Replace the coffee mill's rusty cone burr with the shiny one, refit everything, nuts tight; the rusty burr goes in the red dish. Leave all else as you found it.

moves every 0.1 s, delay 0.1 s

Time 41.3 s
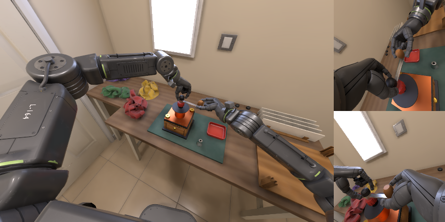C545 R539586349416536541543500590018t512518605i513561605m505536562r492534556l482533550e614590256 L519584359499600500404499472015t513480605i513442606m505463562r491466555l482467550e433538317

Lt499501500i500506500
Lt499500500i500503500
L500499499500494500500t500494499i501505498r500500499l500500499
L500499499500485500500t500492498m500500497r500500497l500500498
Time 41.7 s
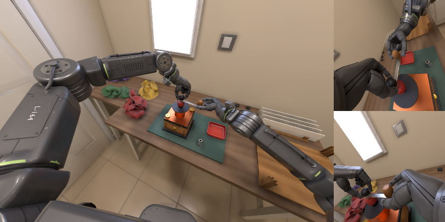C545 R539585349416536541543500590018t512518605i513561605m505536562r492534556l482533550e614590256 L519584359500600500402500479014t513481605i513446606m505463562r491466556l482467550e433538317

L500499499500471500500t500491498i500505498
L500499499500457500500i500506499l501500498
L500499499500446500500t501494499m500500497r500500498l501500498e514456489
L500499499500439500500t502493499i501508498r500500498
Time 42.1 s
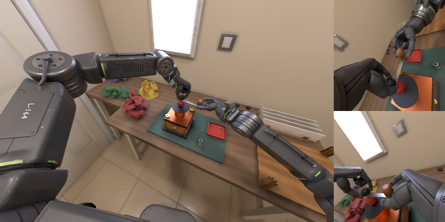C545 R539585349416536541543500590018t512518605i513561605m505536562r492534556l482533550e614590256 L520584359499600499416499445011t512478604i513446605m505463559r491466553l482467548e434529314

L500499500501435500500t502491499i501509498m500500497r500500498l500500498
L499499501501433500500t503490498m500500497r500500498e546472492
L499499502502435500500t503488497i502510497r500500498l500500498
L499499501501439500500t503487496i502511496m500500498r500500498
